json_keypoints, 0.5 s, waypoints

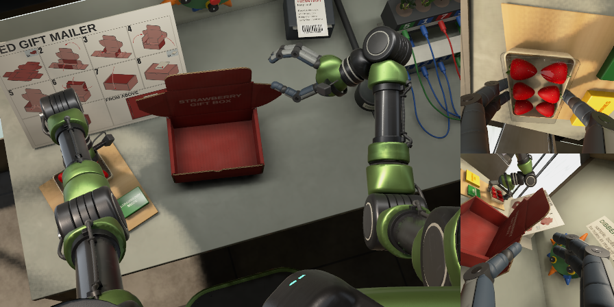R 574 -161 1050, 45 86 -24, 61 -11 78, 49, tips 0 -34 145, 12 33 146, -12 32 147. L 529 328 834, -8 22 -97, -94 -33 0, 78, tips 0 46 145, 12 -49 147, -12 -49 147. Base. Camera 88 78 2168, 29 -8 -95, -27 -96 0
{"right": {"points": [519.4, -263.8, 1078.5, 552.7, -157.2, 1022.6, 595.1, -164.5, 1076.6], "thumb": [0.0, -33.5, 145.1], "index": [11.5, 32.7, 146.4], "middle": [-11.5, 32.5, 146.8]}, "left": {"points": [538.5, 300.8, 950.1, 482.6, 311.6, 833.7, 575.4, 343.8, 833.5], "thumb": [0.0, 46.5, 145.4], "index": [11.5, -48.9, 146.6], "middle": [-11.5, -48.9, 146.6]}, "base": [0.0, 0.0, 0.000]}

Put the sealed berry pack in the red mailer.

{"right": {"points": [518.9, -263.8, 1078.7, 552.1, -157.3, 1022.6, 594.8, -164.6, 1077.0], "thumb": [0.0, -33.4, 145.1], "index": [11.5, 33.0, 146.4]}, "left": {"points": [504.0, 293.4, 977.7, 490.9, 314.3, 853.3, 564.8, 340.4, 876.8], "thumb": [0.0, 37.9, 145.3], "index": [11.5, -39.4, 146.6], "middle": [-11.5, -39.7, 146.6]}}
